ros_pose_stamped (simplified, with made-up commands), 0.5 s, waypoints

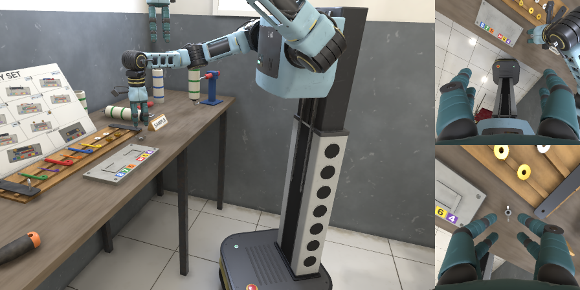R 538 -164 882, -1 0 -100, 14 -99 0, 32, tips 19 -24 131, 19 24 132, -19 25 131, -19 -24 131. L 454 -21 1194, 0 0 -100, 0 -100 0, 112, tips 19 66 131, 19 -66 131, -19 -66 131, -19 66 131. Base. Camera 478 933 1260, -20 -89 -40, -98 20 3
right_pose: {position: {x: 0.5383, y: -0.1640, z: 0.8820}, orientation: {x: -0.998, y: -0.070, z: 0.005, w: 0.000}}
right_gripper: {position: 0.0322}
right_thumb: {thumb_x: 0.0190, thumb_y: -0.0243, thumb_z: 0.1312}
right_index: {index_x: 0.0186, index_y: 0.0241, index_z: 0.1315}
right_middle: {middle_x: -0.0186, middle_y: 0.0247, middle_z: 0.1309}
right_ring: {ring_x: -0.0186, ring_y: -0.0244, ring_z: 0.1310}
left_pose: {position: {x: 0.4543, y: -0.0210, z: 1.1936}, orientation: {x: -1.000, y: 0.000, z: 0.001, w: 0.001}}
left_gripper: {position: 0.1117}
left_thumb: {thumb_x: 0.0186, thumb_y: 0.0661, thumb_z: 0.1310}
left_index: {index_x: 0.0186, index_y: -0.0661, index_z: 0.1310}
left_middle: {middle_x: -0.0186, middle_y: -0.0661, middle_z: 0.1310}
left_ring: {ring_x: -0.0186, ring_y: 0.0661, ring_z: 0.1310}
base: {forward: 0.0000, left: 0.0000, turn_left: 0.000}

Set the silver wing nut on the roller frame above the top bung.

right_pose: {position: {x: 0.5403, y: -0.1642, z: 0.8546}, orientation: {x: -0.997, y: -0.080, z: 0.001, w: 0.001}}
right_gripper: {position: 0.0223}
right_thumb: {thumb_x: 0.0191, thumb_y: -0.0193, thumb_z: 0.1312}
right_index: {index_x: 0.0186, index_y: 0.0181, index_z: 0.1315}
right_middle: {middle_x: -0.0186, middle_y: 0.0197, middle_z: 0.1310}
right_ring: {ring_x: -0.0186, ring_y: -0.0194, ring_z: 0.1310}
left_pose: {position: {x: 0.4543, y: -0.0211, z: 1.1936}, orientation: {x: -1.000, y: 0.000, z: 0.001, w: 0.001}}
